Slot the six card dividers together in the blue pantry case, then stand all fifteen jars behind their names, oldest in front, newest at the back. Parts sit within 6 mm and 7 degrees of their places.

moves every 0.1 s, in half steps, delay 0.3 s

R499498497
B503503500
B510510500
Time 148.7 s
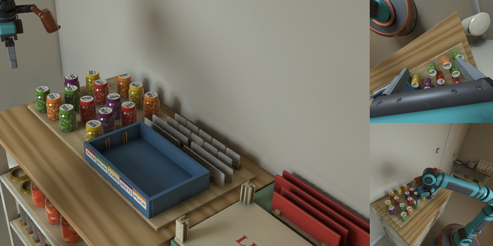C532 R364665607500600500465500594110

B515515500
B513512500
hold
R495492490
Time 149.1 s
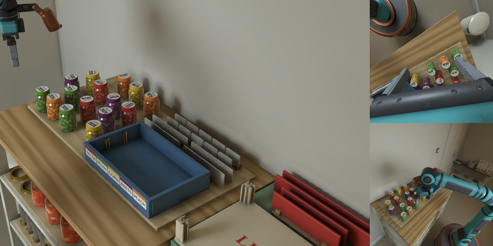C532 R366665610500600500465500594110

hold
hold
hold
hold
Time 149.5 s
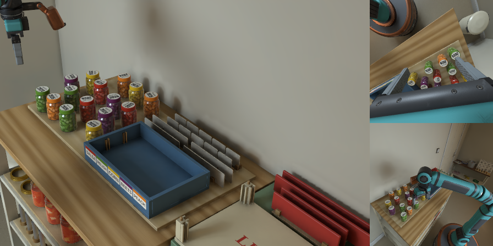C532 R367665613500600500465500594110

hold
R518498492
R540498485
R573498476
R595502469
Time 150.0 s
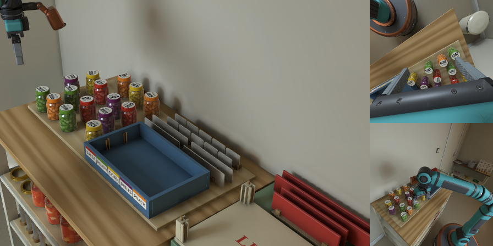C532 R367665613500600500465500594110

R604520469
R599540469
R578550474
R553550479
